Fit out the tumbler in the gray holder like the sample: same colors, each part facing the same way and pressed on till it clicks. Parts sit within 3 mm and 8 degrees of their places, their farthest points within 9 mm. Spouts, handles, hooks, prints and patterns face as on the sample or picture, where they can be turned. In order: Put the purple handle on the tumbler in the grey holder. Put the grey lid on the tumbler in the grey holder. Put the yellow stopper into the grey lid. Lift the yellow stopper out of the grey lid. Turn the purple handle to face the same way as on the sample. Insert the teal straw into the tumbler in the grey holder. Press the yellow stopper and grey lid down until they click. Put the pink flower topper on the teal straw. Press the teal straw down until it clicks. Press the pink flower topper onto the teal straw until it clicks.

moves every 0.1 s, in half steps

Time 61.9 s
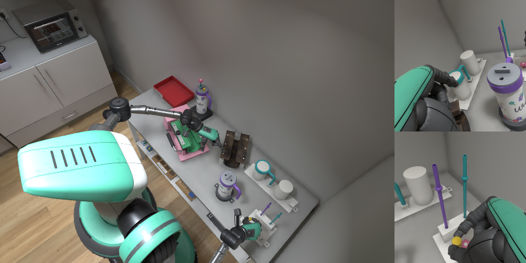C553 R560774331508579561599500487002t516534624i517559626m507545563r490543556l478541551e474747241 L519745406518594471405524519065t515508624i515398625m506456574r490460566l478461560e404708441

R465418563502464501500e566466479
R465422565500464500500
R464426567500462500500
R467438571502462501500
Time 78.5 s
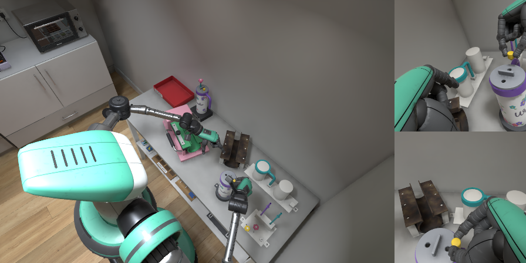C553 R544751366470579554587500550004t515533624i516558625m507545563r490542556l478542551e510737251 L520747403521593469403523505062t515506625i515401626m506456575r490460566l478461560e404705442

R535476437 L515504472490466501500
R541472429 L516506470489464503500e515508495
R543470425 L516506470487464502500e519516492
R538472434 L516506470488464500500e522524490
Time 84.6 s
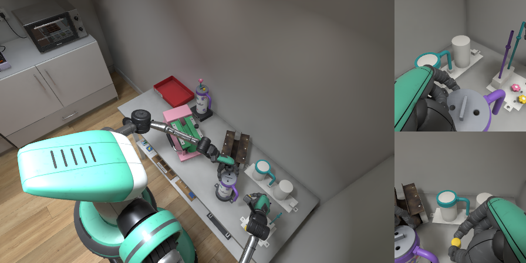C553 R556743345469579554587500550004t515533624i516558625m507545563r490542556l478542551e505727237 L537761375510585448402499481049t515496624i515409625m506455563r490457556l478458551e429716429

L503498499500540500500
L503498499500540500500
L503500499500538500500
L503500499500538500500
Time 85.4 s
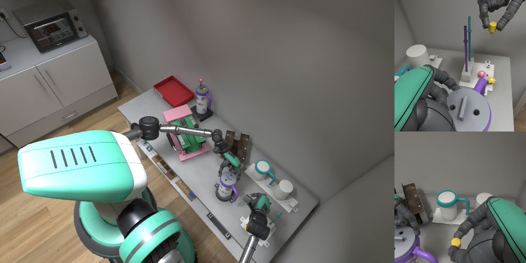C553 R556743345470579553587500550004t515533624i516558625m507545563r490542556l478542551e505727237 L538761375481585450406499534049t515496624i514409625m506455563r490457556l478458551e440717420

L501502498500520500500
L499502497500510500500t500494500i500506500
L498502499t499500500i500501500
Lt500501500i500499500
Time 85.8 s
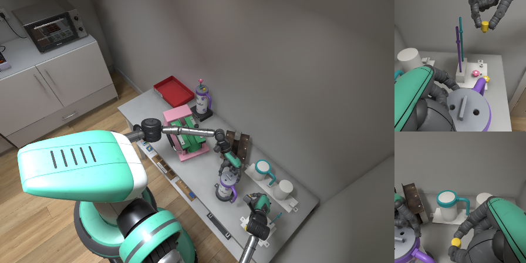C553 R556743345469579553587500550004t515533624i516558625m507545563r490542556l478542551e505727237 L538761375478585451408500540050t515497624i514408625m506455563r490457556l478458551e443717417

Lt500502500i500499500
Lt500502500i500498500
Lt500503500i500497500
Lt500508500i500492500m500501504r500502503l501502502
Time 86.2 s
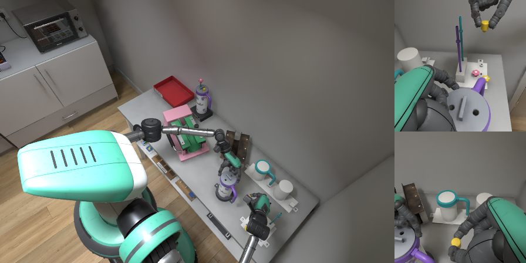C553 R556743345469579553587500550004t515533624i516558625m507545563r490542556l478542551e505727237 L538761375478585452408499540054t515500624i514405625m506456563r490457556l478458551e443717417

Li500492500m500501507r500501503l500501503
Li500497500m500501507r500502507l501502506
Lt500501500m500500506l500501504
Rt500507498i502491497r500501499 L500494500m500500504r500500504
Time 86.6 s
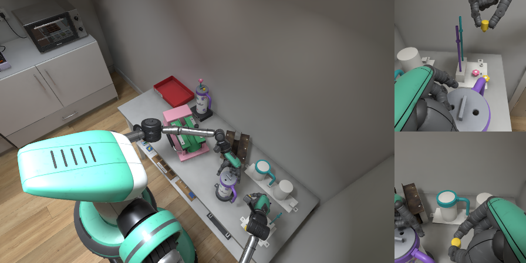C553 R556743345469579554587500550004t515533624i516558625m507545563r490542556l478542551e505727237 L538761375478585452408499540063t515506624i514400625m506457572r490459563l478460556e443717417

L500486500r500500502l500500502
L500478500502496501500r500500502
L499474502500486500500m500500501
L497478501500476500500l500500501e473488533
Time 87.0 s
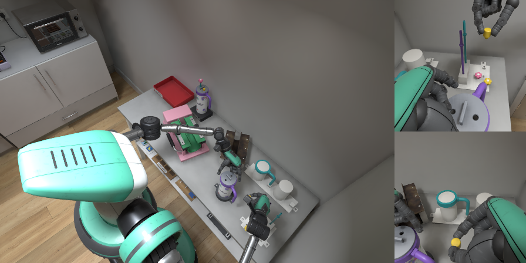C553 R556743345469579554587500550004t515533624i517558625m507545563r490543556l478542551e505727237 L538757375481585451406499534062t515506624i514400625m506457574r490459565l478460558e442716419

L496488502500468500500
L496494502500464500500
L496496500500462500500l501500501
L496496500500464500500
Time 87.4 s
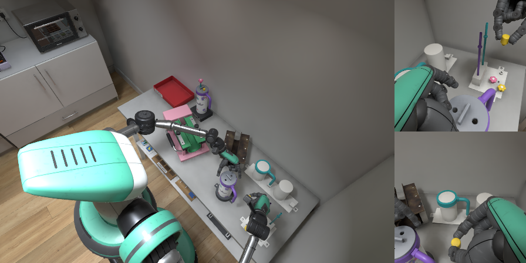C553 R556743345469579554587500550004t515533624i517558625m507545563r490543556l478542551e505727237 L538756375494585448400499509062t515506624i514400625m506457574r490459565l479460559e435714426

L496496500500464500500
L496496500500464500500
L497498498500462500500l500501500
L497498498500462500500e488486512
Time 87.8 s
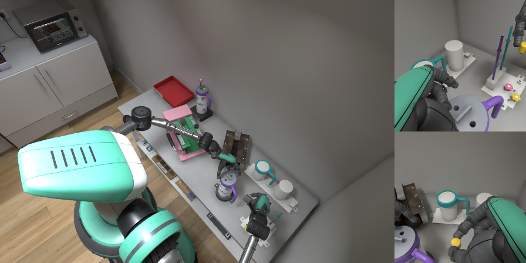C553 R556743345469579554587500550004t515533624i517558625m507545563r490543556l478542551e505727237 L537756375508585448402499483062t515506624i514400625m506457574r490459566l479461559e431711430

L497498498498464499500
L497496498498464499500
L496498500500462500500
L497496501500462500500
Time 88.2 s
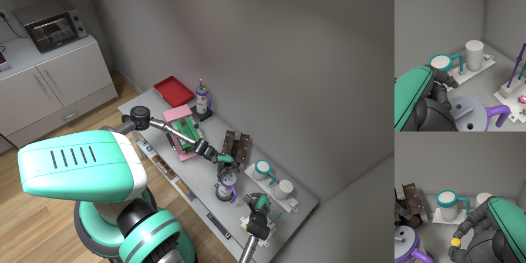C553 R556743345469579553587500550004t515533624i517558625m507545563r490543556l478542551e505727237 L537755375522585452409499458062t515506624i514400625m506457574r490459566l479461559e429712431

L498498499500462500500
Rt501508498 L497498498500464500500e511510490
L497498498500464500500
L498498496500464500500
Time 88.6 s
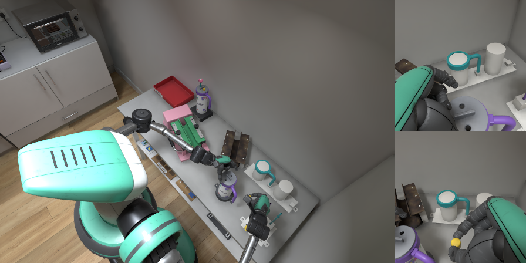C553 R556743345469579553587500550004t515533624i517558625m507545563r490543556l478542551e505727237 L537755375534585459424499435062t515506624i514400625m506457574r490459566l479461559e431714429

L498498496500462500500
L498498496500462500500
L497498498500464500500
L497498498500466500500e525504478
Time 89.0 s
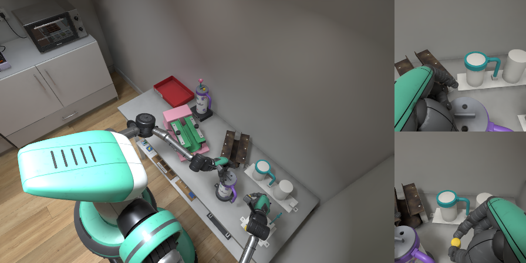C553 R556743345469579553587500550004t515533624i517558625m507545563r490543556l478542551e505727237 L537754375544585469443499418062t515506624i514400625m506457574r490459566l479461559e435718425

L498498496500468500500
L499498497502472501500
L499500497502480501500
L498498499500490500500
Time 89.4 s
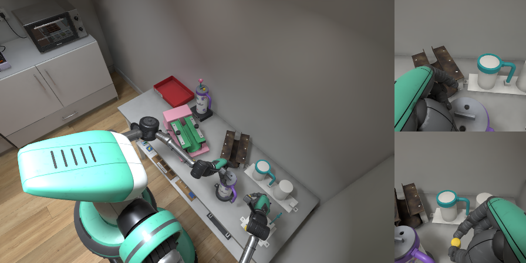C553 R556743345469579553587500550004t515533624i517558625m507545563r490543556l478542551e505727237 L537754375548585478458500409062t515506624i514400625m506457574r490459566l479461559e440719420

hold
hold
hold
Rt502508498i500492497
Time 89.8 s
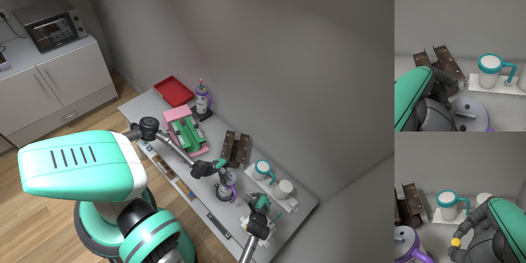C553 R556743345469579553587500550004t515533624i517558625m507545563r490543556l478542551e505727237 L536754375548585478459499409062t515506624i514400625m506457574r490459566l479461559e440719420

L500504500t500499500i500502500
L500512500
L500522500
L502530501
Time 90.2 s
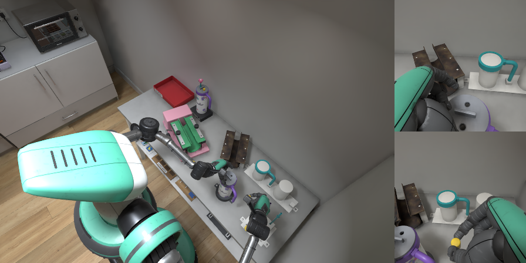C553 R556743345469579554587500550004t516533624i516557625m507545563r490543556l478542551e505727237 L537757375548585478459500409060t515505624i514402625m506457574r490459566l479461559e439720420

L500530500
L500524500
L500514500
Le503496499
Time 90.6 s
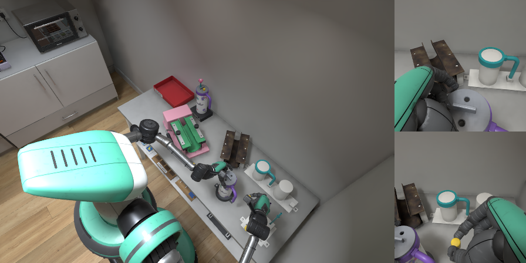C553 R556743345469579553587500550004t516533624i516557625m507545563r490543556l478542551e505727237 L537761375548585478459499409060t515505624i514402625m506457574r490459566l479461559e439722419

hold
hold
Lt500495500i500506500
hold
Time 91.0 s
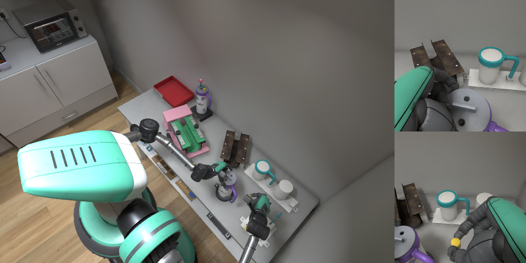C553 R556743345469579553587500550004t516533624i516557625m507545563r490543556l478542551e505727237 L537761375548585478459499409056t515502624i514406625m506457574r490459566l479461559e439721419

Lt500495500i501506500
Lt500495500i501501500
Lt500495500
Lt500498500i500505500
Lt500495501i500510501m500500499r500500499l500499499
Rt499508498 Lt500494501i500511501m500500497r500500497l500500498
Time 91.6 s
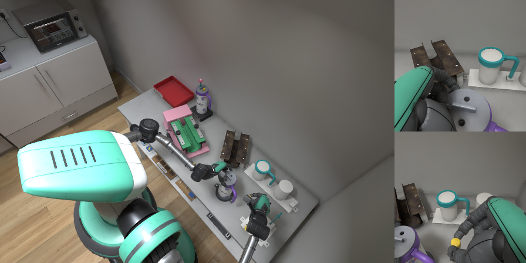C553 R556743345469579554587500550004t516533624i516557625m507545563r490543556l478542551e505727237 L537761375548585478459500409051t515499624i515409625m506457574r490459565l479461559e439721419

Lt500491501i500510501l501500497
Lt500490500m500500497r500500497l501500497
Lt500489500i500511500m500500497r500500497
Lt500489500i500513500m500500497l500500498
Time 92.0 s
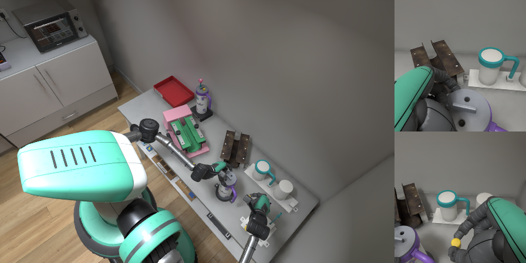C553 R556743345469579553587500550004t515533624i516557625m507545563r490543556l478542551e505727237 L537761375548585478459500409049t515497624i515410625m506457570r491459561l479461556e439721419

Lt500488500i500514500m500500497r500500497l500500498
L500500500500502500500
L500500500500506500500i501514500m500500497r499499497l500499498
L500498500500514500500
L501496503500522500500m500500497l500499498
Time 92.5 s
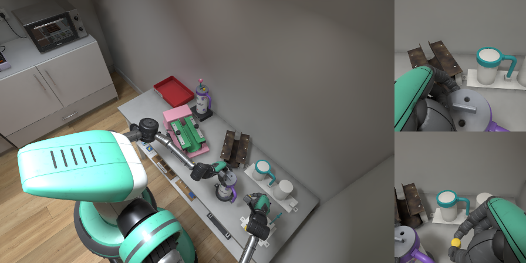C553 R556743345469579554587500550004t515532624i516557625m507545563r490543556l478542551e505727237 L537761375547585476455500411049t515497624i515411625m506457566r490459558l479460553e438721420

L502496504500530500500
L502498504500536500500m500499498r500499499l500499499
L501498503500536500500e477482526
L501498503500536500500
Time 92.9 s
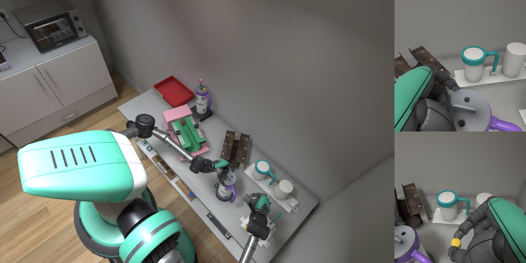C553 R556743345469579554587500550004t515533624i516557625m507545563r490543556l478542551e505727237 L537761375540585466435500424049t515497624i515411625m506456563r490458557l478459551e433718425

L503498502500538500500
L503500502500538500500
L503500502500536500500
L503500502500536500500
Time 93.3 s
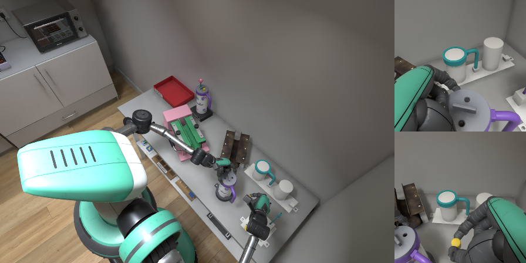C553 R556743345469579553587500550004t515533624i516557625m507545563r490543556l478542551e505727237 L537761375529585457417500444049t515497624i515411625m506456563r490458557l478459551e430715429

Rt501509498 L502500501499538502500e496472514
L502498501499538502500
L502498501500536500500
L503500502500536500500
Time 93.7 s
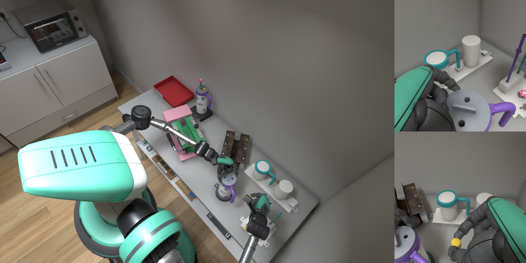C553 R556743345469579553587500550004t515533624i516558625m507545563r490543556l478542551e505727237 L537761375516585450405499468049t515497624i515411625m506456563r490458557l478459551e430710431

L503500502500538500500
L503500499500538500500
L503500499500538500500
L503500499500538500500
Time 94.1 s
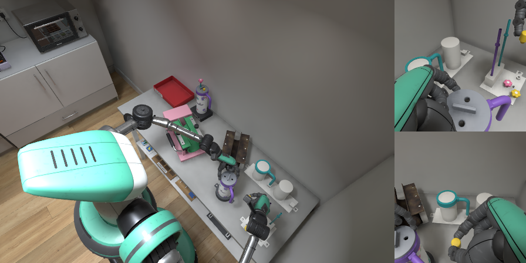C553 R556743345470579553587500550004t515533624i516558625m507545563r490543556l478542551e505727237 L538761375503585448400499494049t515497624i515411625m506456563r490458557l478459551e433709430

L503500499500538500500e521514480
L503500499500538500500
L503500499500536500500
L501502498500534500500
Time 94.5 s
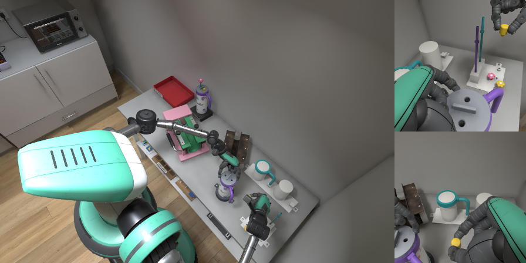C553 R556743345470579553587500550004t515533624i516558625m507545563r490543556l478542551e505727237 L538761375490585448401499517049t515497624i515411625m506456563r490458557l478459551e438712425

L501502498500528500500
L501502498500518500500
L498502499500510500500t500494500i500507500
L498502499t500499500i500500501
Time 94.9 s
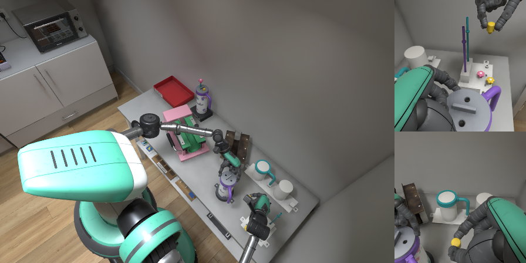C553 R556743345469579553587500550004t515533624i516558625m507545563r490543556l478542551e505727237 L538761375482585450406500534049t515498624i515411625m506456563r490458557l478459551e442713421

Lt500501500i500499500
Lt500502500i500499500
Lt500503500i500498500
Lt500503500i500497500
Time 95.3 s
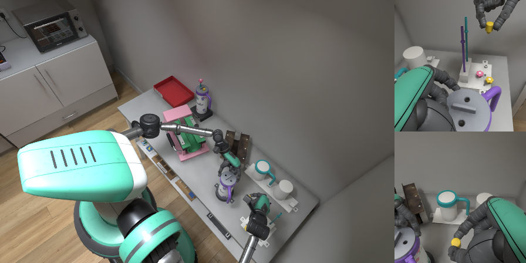C553 R556743345469579553587500550004t515533624i516558625m507545563r490543556l478542551e505727237 L538761375482585451406500535053t515500624i515409625m506456563r490458557l478459551e442714421

Lt500507500i500491500m500501504r500502502l500501501
Lt500505500i500491499m500501507r500503504l501502505
Li500495499m500501507r500501506
Li501500500m500500506r500500505l500501503
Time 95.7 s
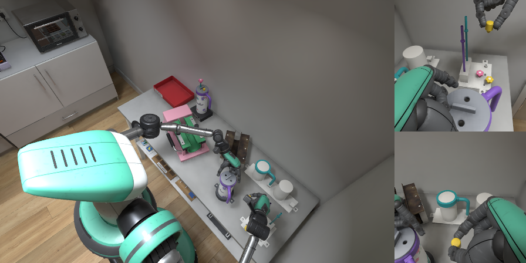C553 R556743345469579554587500550004t515533624i516558625m507545563r490543556l478542551e505727237 L538761375481585451406499535063t515506624i515399625m506457569r490460561l479461555e442714421

L500494500i500501500m500500504l500500502
L500488500r500500502l500500502
L496478507501500498500m500500502r500500502
L488470516503498495500r500500502l501500502
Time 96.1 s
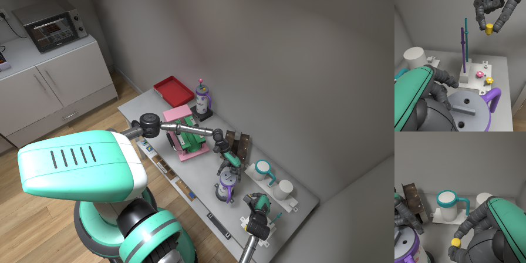C553 R556743345469579554587500550004t515533624i516558625m507545563r490543556l478542551e505727237 L538759376482585451406500535062t515506624i515401625m506457574r490460564l478461558e441713422

L478468533508494491500r500500502
L466470549511492486500e440480553
L455472564514488480500l500500501e424478560
L447474573515486479500e408480559
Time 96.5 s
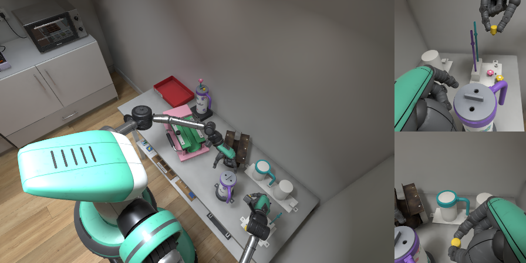C553 R556743345469579554587500550004t515533624i516558625m507545563r490543556l478542551e505727237 L532753385493590457405507529062t515506624i515401625m506457574r490460566l479461559e430709432

L446474575516488477500e407484549
L450478571515488479500e412486538
L458480561513490482500e425486527
L466484549510492487500
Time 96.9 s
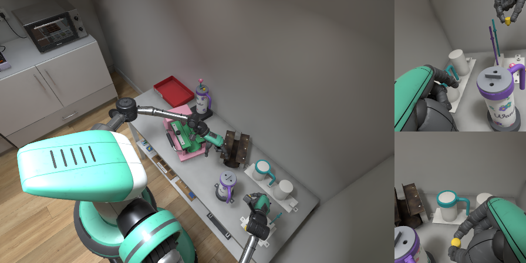C553 R556743345469579554587500550004t515533624i516558625m507545563r490543556l478542551e505727237 L522749400511594467404519522062t515506624i515401625m506457574r490460566l479461560e411706440

L475488534508494491500
L485494521504496493500
L492498514502498497500
L497498505
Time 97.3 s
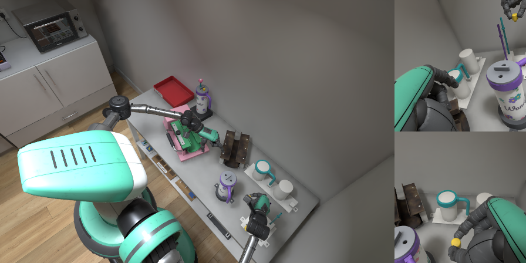C553 R556743345469579554587500550004t515533624i516558625m507545563r490543556l478542551e505727237 L519747406517594471405523519062t515506624i515401625m506457574r490460566l479461560e405705442

hold
hold
hold
R496502507
R491506515
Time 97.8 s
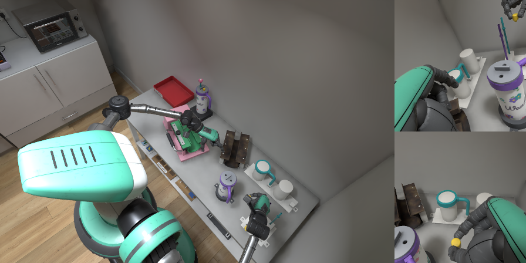C553 R556743345469579553587500550004t515533624i516558625m507545563r490543556l478542551e505727237 L519747406517594471405523519062t515506624i515401625m506457574r490460566l479461560e405705442

R481514531
R476520544
R467526559
R461530568
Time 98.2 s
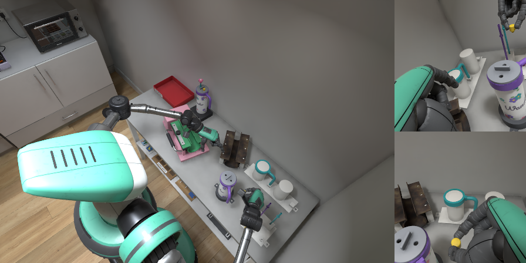C553 R551747354469579553587500550004t515533624i516558625m507545563r490543556l478542551e508728240 L519747406517594471405523519062t515506624i515401625m506457574r490460566l479461560e405705442

R462528566
R469524556
R477516538
R487510522t501509497i501493498
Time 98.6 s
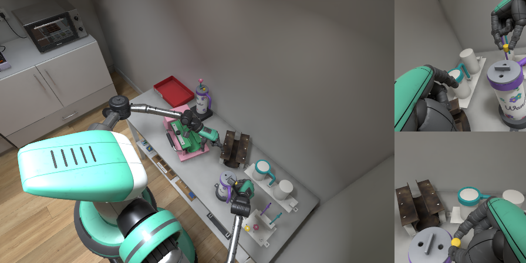C553 R544752365469579553587500550004t515533624i516558625m507545563r490543556l478542551e510734248 L519747406517594471405523519062t515506624i515401625m506457574r490460566l479461560e405705442

hold
hold
R500498500
hold
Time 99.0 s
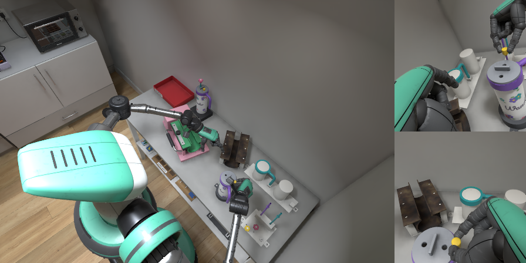C553 R544753367469579553587500550003t515534624i516559626m507545563r490543556l478542551e510735249 L519747406517594471405523519062t515506624i515401625m506457574r490460566l479461560e405705442

R498500503
R493502512
R487504522
R484504523
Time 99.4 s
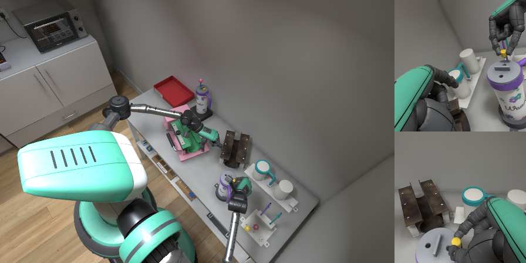C553 R543753368469579554587500550003t515534624i516559626m507545563r490543556l478542551e511736252 L519747406517594471405523519062t515506624i515401625m506457574r490460566l479461560e405705442

R486504520
R494508510
R498512503
R500512500
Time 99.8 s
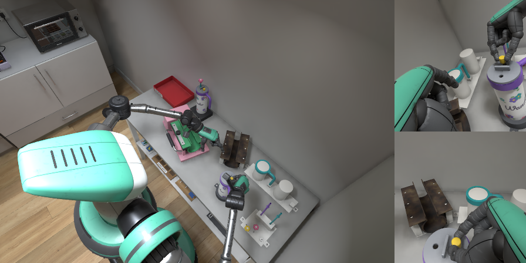C553 R541755372469579553587500550003t515534624i516559626m507545563r490543556l478542551e510738254 L519747406517594471405523519062t515506624i515401625m506457574r490460566l479461560e405705442

R498512499
R500512500
R500512500
Rt500507498i501491497
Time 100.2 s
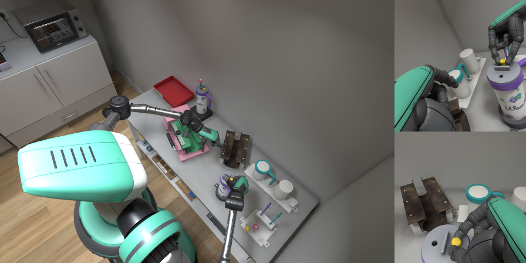C553 R541757372469579554587500550003t515534624i516559626m507545563r490543556l478542551e509739254 L519747406517594471405523519062t515506624i515401625m506457574r490460566l479461560e405705442

hold
hold
R500502500t500505498i501494498
Rt500502500i500498500
Rt500499500i500501500
